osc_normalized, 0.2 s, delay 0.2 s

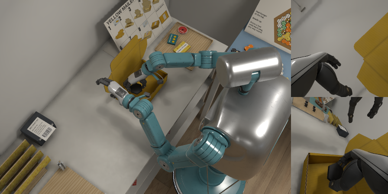R 541 52 897, 0 0 -100, 71 70 0, 53, tips 15 12 124, 22 80 125, 4 80 125. L 596 202 1049, 71 0 -71, -71 0 -71, 73, tips 15 -3 124, 21 -91 126, 4 -91 125. Base. Camera 42 718 2365, 26 -39 -88, -82 -57 1

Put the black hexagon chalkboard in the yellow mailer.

[0.001, 0.003, -0.168, 0.000, 0.000, 0.000, 0.20, 0.000, 0.000, 0.000, 0.000, 0.000, 0.000, 0.000, 0.000, 0.000, 0.000, 0.000, 0.000, 0.000, 0.000, 0.000, -0.52, 0.000, 0.000, 0.000, 0.000, 0.000, 0.000, 0.000, 0.000, 0.000, 0.000, 0.000, 0.000]
